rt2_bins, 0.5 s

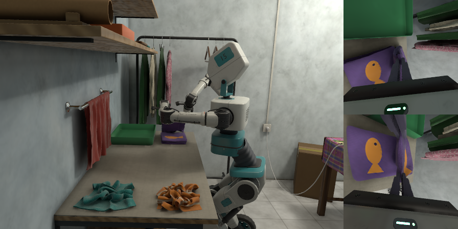R 433 -235 869, 37 -49 -79, 20 -78 59, 7. L 559 -179 868, 26 -72 -64, 30 -57 76, 7. Base. Camera -219 1709 1349, 35 -91 -20, -93 -36 3

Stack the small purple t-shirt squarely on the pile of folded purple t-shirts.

0 117 154 104 128 126 128 246 117 154 105 135 131 127 242 128 128 128
